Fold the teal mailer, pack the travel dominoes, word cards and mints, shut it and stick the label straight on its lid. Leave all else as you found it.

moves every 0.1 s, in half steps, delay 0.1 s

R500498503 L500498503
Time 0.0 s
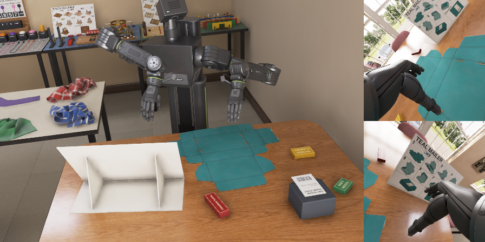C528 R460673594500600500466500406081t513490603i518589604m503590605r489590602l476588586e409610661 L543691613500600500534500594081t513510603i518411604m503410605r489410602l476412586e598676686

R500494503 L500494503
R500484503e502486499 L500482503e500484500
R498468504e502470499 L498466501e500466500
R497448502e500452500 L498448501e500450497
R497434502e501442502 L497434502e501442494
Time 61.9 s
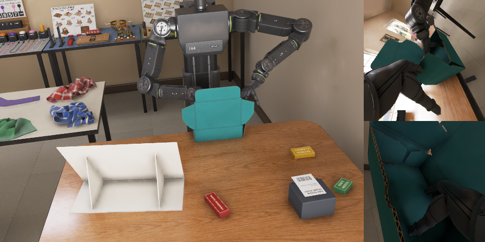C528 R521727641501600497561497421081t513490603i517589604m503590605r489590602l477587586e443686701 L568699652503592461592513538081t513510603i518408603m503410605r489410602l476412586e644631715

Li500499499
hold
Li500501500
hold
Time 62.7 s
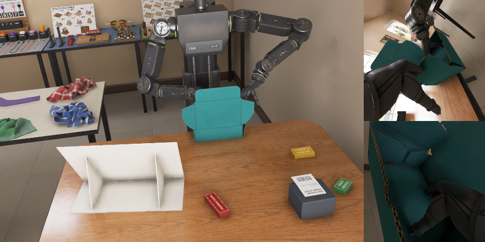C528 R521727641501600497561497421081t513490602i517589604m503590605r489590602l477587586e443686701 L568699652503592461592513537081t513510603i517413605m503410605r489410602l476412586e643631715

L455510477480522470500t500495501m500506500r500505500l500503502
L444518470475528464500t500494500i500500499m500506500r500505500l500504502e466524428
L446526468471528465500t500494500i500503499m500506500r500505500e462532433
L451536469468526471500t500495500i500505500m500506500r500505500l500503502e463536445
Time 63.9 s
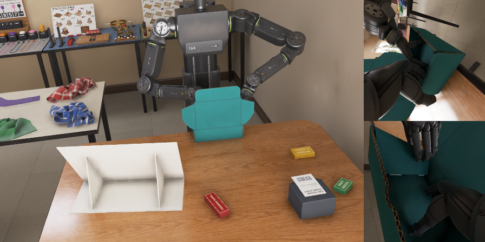C528 R521727641501600497561497421081t513491602i517589604m504590605r489590602l477587586e443686701 L555715642509580441599497512046t513491604i517433605m503431605r490430602l478431593e632643699

L504548489522498506500t500496500i501499500m500505500r500505500l499498498
L502534493t500496500m500505500r500505500
Lt500496500m500499500r500505500
Lt500496500m500499500r500505500l500502499
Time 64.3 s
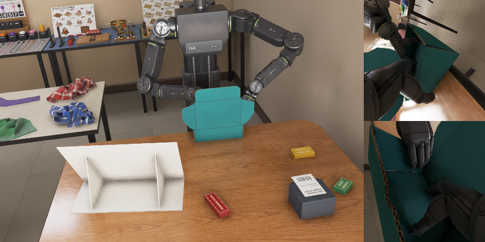C528 R521727641501600497561497421081t513490602i517589604m504590605r489590602l477587586e443686701 L555722641507586450599499512040t513486604i518432605m503435605r490436602l477431592e629643695

Lt500496500r500505500l500505500
Lt500496500r499500500l500506500
Rt499503501 Lt500496500r500499500l500506500
Lt500496500l500505500
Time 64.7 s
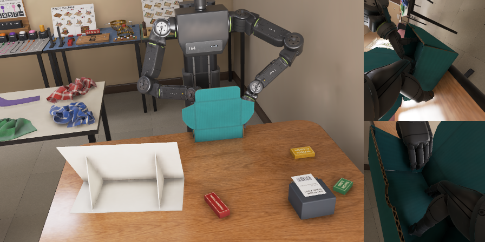C528 R521727641501600497561497421081t513490602i517589604m504590605r489590602l477587586e443686701 L555723641507586450599499513036t513482605i518432605m503434605r489437602l477436592e629643694

Lt500496500l500505500
Lt500496500r500501500l500505500
Lt499496500l500505500
Lt499496500l500505500
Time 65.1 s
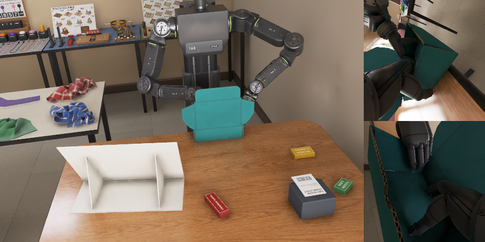C528 R521727641501600497561497421081t513490602i517589604m504590605r489590602l477587586e443686701 L555723641507586450599499513032t513477605i518431605m503433605r489437602l477442592e629643694

Ll500503500
Rm499494503 Lt500496500l500499500
Lt500496500
Lt500496500
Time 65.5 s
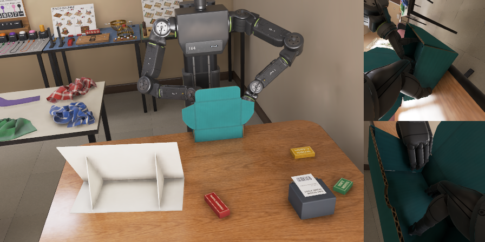C528 R521727641501600497561497421081t513490603i517589604m503590605r489590602l477587586e443686701 L555723641507586450599499513028t512473605i518432605m503434605r489437602l477443592e629643694

Lt500496500
Lt500496500
Lt500498500
Rm500494502 Lt501488495i500508499m500504499r500502499l500494500
Lt503474487i500516498m500508499r500504499
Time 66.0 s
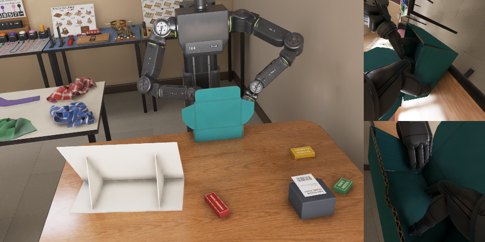C528 R521727641502600497561497421081t513490603i517589604m503590606r489590602l477587586e443686701 L555723641507586450599499513024t512469605i518431605m503433605r489437602l477442592e629643694

Lt506465477i499522495m500512497r501506499
Ll500499500
Lt506466478i499521495m501511497r501506499l500503500
Rm500495502 Lt505467479r500506499
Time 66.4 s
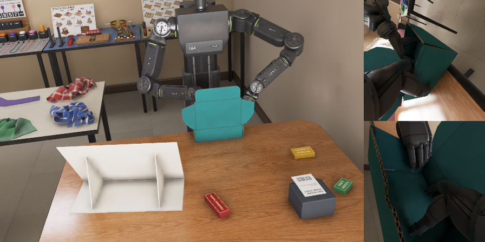C528 R521727641502600497561497421081t513490603i517589604m503589605r489590602l477587586e443686701 L556723641507586450599499513018t513466603i517435605m503436605r490438602l477437592e629643694

hold
Li500517496m500508498r500506499l500499500
hold
Li500512497r500502500
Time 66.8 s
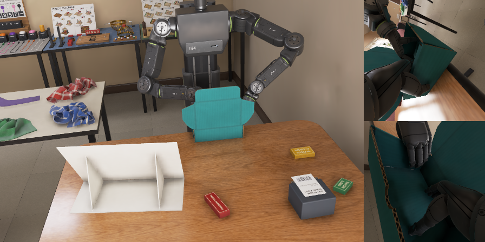C528 R521727641501600497561497421081t512490602i517589604m503589605r489590602l477587586e443686701 L556723640507586450599499513010t513464603i517442604m503441604r489442601l477439592e629643694

Rm501496501 Lr500501500
Ll500501500
Lt505471481
hold
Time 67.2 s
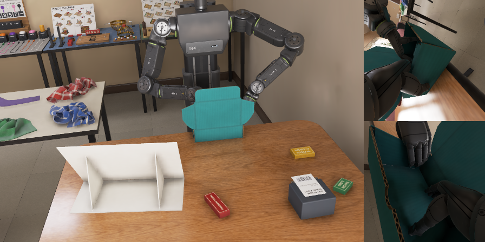C528 R521727641501600497561497421081t512490602i517589604m503589605r489590602l477587586e443686701 L556723640508586450599499513007t513462602i517443604m503442604r489441602l477438592e629643694

Rm501496502
Ll500499500
Rm501496503
hold
Ll500501500
Lt505472482
Rm501497502
hold
Rt500504500 Ll500499500
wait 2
Lt504472482
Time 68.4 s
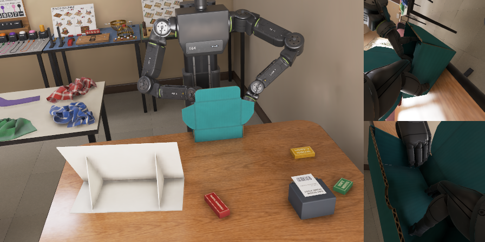C528 R521727641501600497561497421081t513490602i517589604m503589605r489590602l477587586e443686702 L556723640508586450599499513007t513462602i517443604m503442603r489441602l477438592e629643694

Rt501503501 Ll500501500
Lt505469481i500512496m500506499r501506498l500502500
Rm501497502 Li500512496r501506498
Ll500502500
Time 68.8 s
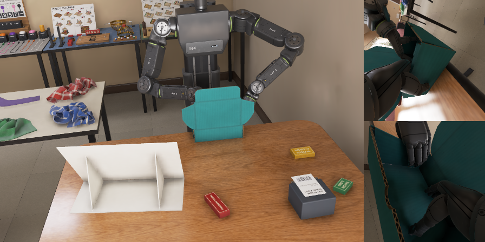C528 R521727641501600497561497421081t513490602i517589604m503589605r489590602l477587586e443686702 L557723640508586450599499513005t513461602i517444604m503443603r489442601l477439592e629643694

Rm501498502 Lm501505498r500505499l500502500
Ll500502500
Ll500502500
Lr500506499l500502500
Rm501498502
Ll499500500
Lr501506498l500499500
Rm501499502
Rt502503500
Ll500501500
Rm502499502
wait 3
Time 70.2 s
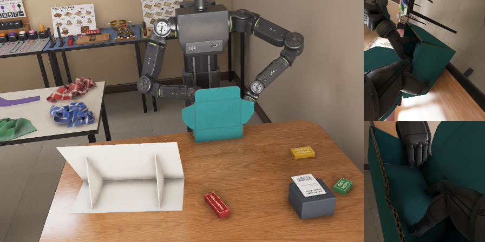C528 R521727641501600497561497421081t513491602i517589604m503590605r489590602l477587586e443686702 L556723640508587450599498513004t513461603i517445604m504444603r490444601l477442592e629643694

L491502502490502500500t503476486i500507498m499503499l500499500
L490506503480502500500t503480490i500504499m499501500r500505499
Rt502502501 L491510504470500497500t502483492i500502499r500504499
Rm501499501 L491514504468500497500t502485494i500501500m500500501
L491516504466500495500t503487494i500499500m500499500l500501500
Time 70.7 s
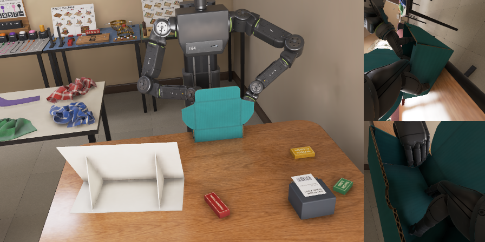C528 R521727641501600497561497421081t513491602i517589604m503590606r489590602l477587586e443686702 L556723641508582444599499513005t512462603i518445604m503444604r490444602l477442592e630647698

L492518503466500495500t504487495r500503499
L495518504475502497500t503485494i500501500r500501500
Rt503502500 L497518502r500499501
Lt503484493i500501500l500499500
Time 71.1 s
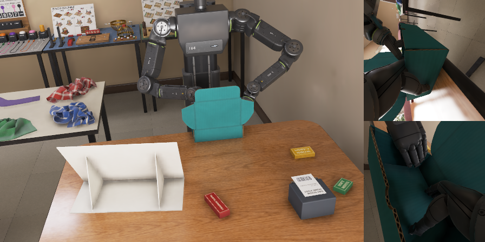C528 R521727641501600497561497421081t513491603i517589604m503590605r489590602l477587586e443686701 L556723641510573432599499514009t511465604i518445604m503443604r490446601l477442592e630655706

Lr500499500
Lt503485494i500499500r500499500
Rm501498502
hold
Rm501497502 Lr500501500
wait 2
Lt504486494r500499500
Rm500497502
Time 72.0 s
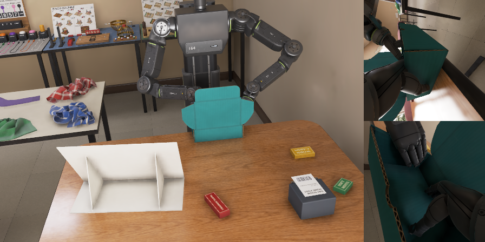C528 R521727641501600497561497421081t513491602i517589604m504590605r489590602l477587586e443686701 L556724641511573433599498514009t511465604i518445604m503443604r490444602l477441592e630655706

hold
Lr500501500
Lr500501500
Rm500496502
Lr500499500
hold
hold
Lr500501500
hold
hold
Lr500499500
hold
Lr500499500
Rm501495501 Lr500501500
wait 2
Rm500495502 Lr500499500
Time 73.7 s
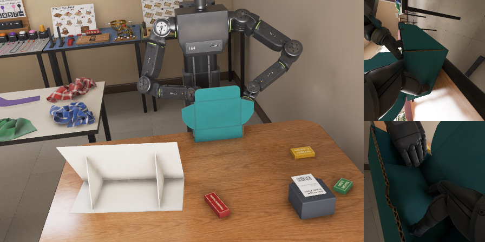C528 R521727641501600498561498421081t513491602i517589604m504590605r489590602l477587586e443686701 L556724641511573433599499514009t511465604i518445604m503443604r490444602l477441592e630655706

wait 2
Lr500501500
hold
Lr500501500
Lr500499500
Rm500495503
R498518501 L497516500t504483493i500501500l500501500
R499500498503500500500 L498510497494502495500t504480491i500503500m501501500r500501500
R500490497 L498506494496502491500t504479491m501502500
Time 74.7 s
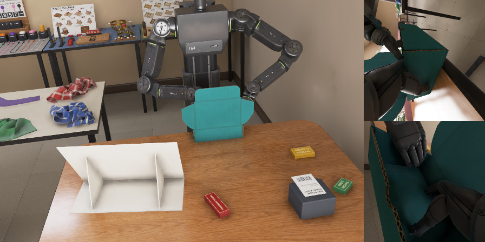C528 R521727641501600497561497421081t513491602i517589604m503590605r489590602l477587586e443686701 L556724641511573433599498514008t511465604i518445604m503443604r490443602l477442592e630655706

R500490497501502502500
R500492497t499498501 Lt504481491i500503499
R500494500500500500500t498497501m500500499 L498506497493502498500
Rm500503498 Li499505498r500502499
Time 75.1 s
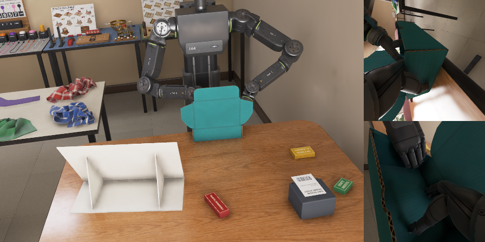C528 R521725641501600498561498421081t514490603i517589604m503585607r489590602l477586587e443686701 L556723641513573433599495514005t511462603i518444604m504443604r490443602l477442592e630654704

Rm500504498l499503498
Rt499500500 Lr500503499
Rl499504498 L498500501500500500500
Rm500501500
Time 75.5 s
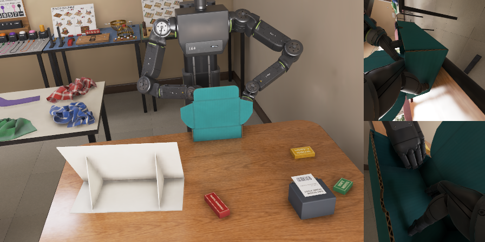C528 R521725641501600498561498421081t513489603i517589604m503589605r489590602l477585587e443686701 L556723641513573433599495514005t511462603i517444604m504443604r490443602l477442592e630654704

Rl499505497
Li500506499m500503499l500501500
Rl499503498 L498500501t503482492
hold
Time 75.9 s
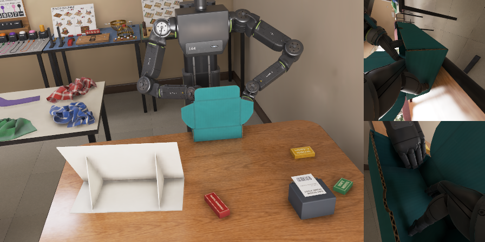C528 R521725641501600498561498421081t513489603i517589604m503590605r489590602l477589585e443686701 L556723641514574434599494514005t511462603i517444604m504443604r489443602l477443592e630654704

R500492500 L497500500498502497500
R499482496l499501499 L496500495498502491500t503482491
R500462480 L497498480499502488500i500507498
R501442462 L500498460499504488500
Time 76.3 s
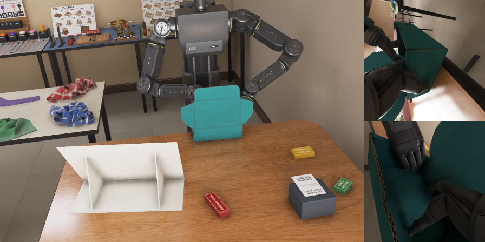C528 R521724641501600498561498421081t513490603i517589604m503590605r489590602l477588585e443686701 L556723640515573434599492514005t511461603i517444604m504443604r489443602l477443592e630653703

R502424443l498502499 L502500443498506491500t503483492
R505414434l499501500 L502500433498508491500t502486493i500506498
R504408429 L503500428500510493500t502488495i500505499
R503406428 L503498428498510494500t501487494
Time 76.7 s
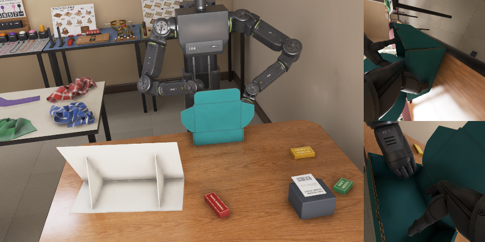C528 R521712632501600498561498421081t513490603i517589604m503590605r489590602l476588586e445683694 L556723632517573433599487510005t512461603i518443604m504443604r489444602l477443592e627651697

R501426442l500501500 L502498440t501489495m500502499r500501500
R502452463 L502498463498504497500t500488495
hold
Rl500501499
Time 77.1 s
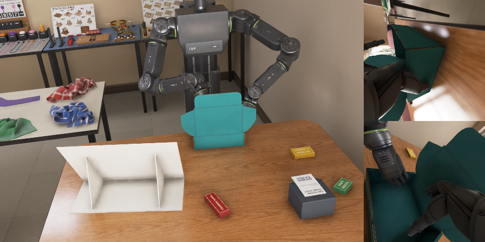C528 R522701623501600498561498421081t513490603i517589604m503590605r489590602l477587586e448677684 L556723623516572433598484507006t512461603i518443605m504443604r489444602l477443592e623646689

hold
hold
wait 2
R497502502 L500500500
L500502500
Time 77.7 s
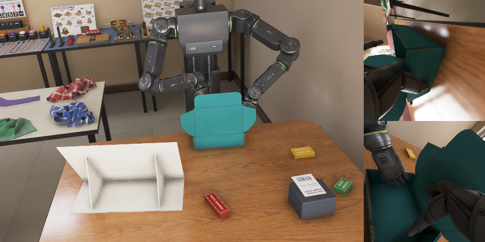C528 R522701623501600498561498421081t513490603i517589604m503590605r489590602l477586587e448677684 L556723623516572433598484507006t512461603i518443605m504443604r489444602l477443592e623646689

hold
hold
R454492525e440484508 L500500500t499488495
R408484547496502498500e392476530 L500498500t500495498i500503500m500501500
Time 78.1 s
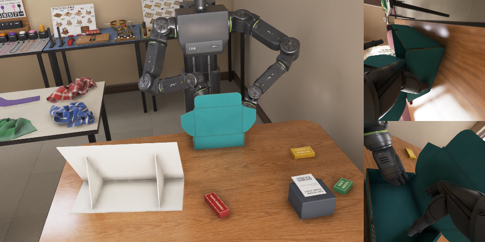C528 R522701623501600498561498421081t513490603i517589604m503590605r489590602l477586587e448677685 L556723622516572433599484507006t512461604i518443605m504443604r489444602l477443592e623646689

R364482556488510494500 L500496500t500501500i500499500m500499500r500499500
R342486550480516490500 L498494501l500499500
R334494536474524485500e354476626 L498492501t500502500i500498500m500498500r500498500l500498500
R331500526467528483500e365466640 L500484503t500502500i500498500m500497500r500497500l500497500
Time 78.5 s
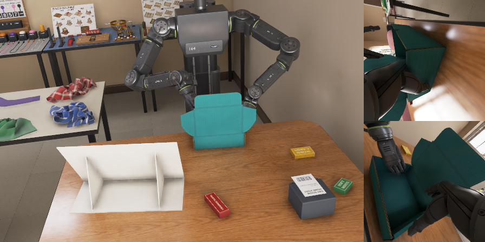C528 R499699631505599489555488417081t513490603i517589604m503590605r489590602l477586587e423673698 L556723622516572433598484507009t512463604i518441605m504442604r489443602l477442592e623646689

R331500513464530482500 L500454503t500504500i500496500m500496500r500496500l500495500
R334498500459532483500 L502422503t500516500i500490500m500490500r500491500l500491500
R345488477458532481500 L510400507504494505500t500524501i500485501m500485501r500488500l500486500
R356478453458532481500 L525398516507484510500t500526500i500482500m500482501r500485501l499484498
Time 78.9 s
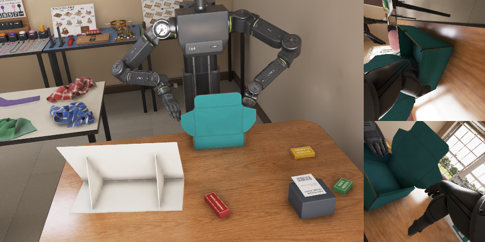C528 R476699631511595470540468414081t513490603i517589604m503590605r489590602l477586587e409668714 L556715622516572432598484507025t512472604i518434605m504434604r489436602l477435592e624643689

R369468426458532481500 L550412532517466525500t500524500i500482500m500481501r500482500l499485496
R382462414459532483500 L578430546523448537500t501519500m500485500r500486500l499488496
R415470431470524487500 L603446560532434549500i500493499m500492500r500491499l500494498e573468603
L618458569537424555500i500499500m500498500r500498499l500499500
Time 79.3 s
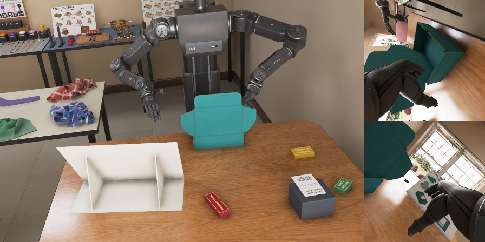C528 R456694620513585449522447418081t513490603i517589604m503590605r489590602l477586587e405666725 L564702628518580442597495524076t512501605i518413605m504413606r489417603l476416588e632634695

L626462573539420558500i500501501m500502500r500501500
L628464576539416558500i500503501m500504500
R497498500 L631466576539416558500i500504501m500505500
L626466573538420557500i500502500
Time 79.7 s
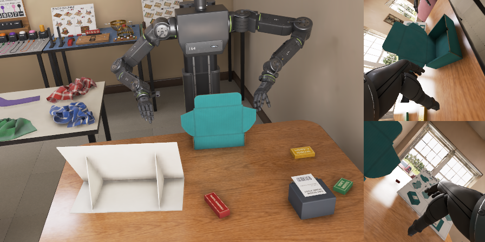C528 R452692616513582444517443420081t513490603i517589604m503590605r489590602l477586587e407668726 L584696639511594467576513563077t513504605i518415606m504414605r489417602l477417589e643629714

L600474559531434547500i500502500
L571482541523454533500
L539490525513474518500
L518494511506488508500
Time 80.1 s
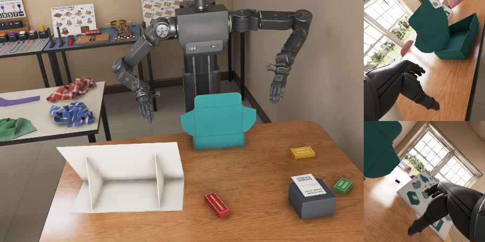C528 R452692616513582444517443420081t513490603i517589604m503590605r489590602l477586587e407668726 L598693648495599484547516587074t513504605i518418606m504417606r489417602l477417589e648624732

hold
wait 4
R501498502
R501496502
hold
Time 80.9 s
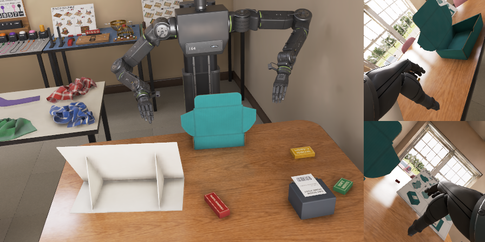C528 R452692616513582444517443420081t513490603i517589604m503590605r489590602l477586587e407668726 L600692649494599486544515589074t513504605i518418606m504417606r489417602l477417589e648624735

hold
hold
hold
B502502497
B508506489
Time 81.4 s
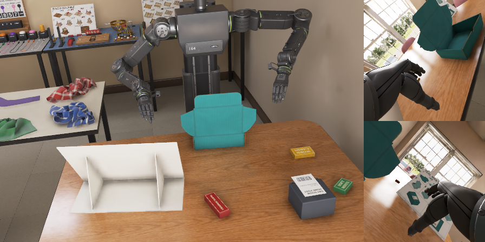C528 R452692616513582444517443420081t513490603i517589604m503590605r489590602l477586587e407668726 L600692649494599486544515589074t513504605i518418606m504417606r489417602l477417589e648624735

B518512478
B529518465
B538524454
B546529444
